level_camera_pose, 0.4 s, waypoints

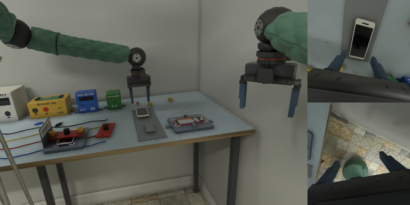R 293 210 528, 0 100 0, 74 0 -67, 110. L -85 306 964, 0 100 0, -99 0 -15, 68. Base. Camera 1131, -2 32 95, 100 6 0
R573552382500600500574500433110 L479576491500600500401500485068 B500500500

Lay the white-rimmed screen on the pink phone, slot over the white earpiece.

L479586491500600500401500486068
